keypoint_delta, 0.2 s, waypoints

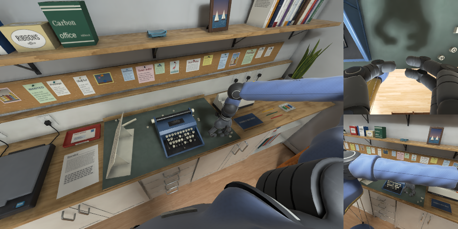R 320 713 499, -1 100 -1, 97 1 24, 19, tips 0 -22 158, 15 20 160, -15 20 160. Base. Head -20 45. Camera 799, 0 71 70, 100 0 0

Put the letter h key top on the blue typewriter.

R602508521498501499507501502t500500500i500500500m500500500 B500500500 E505499
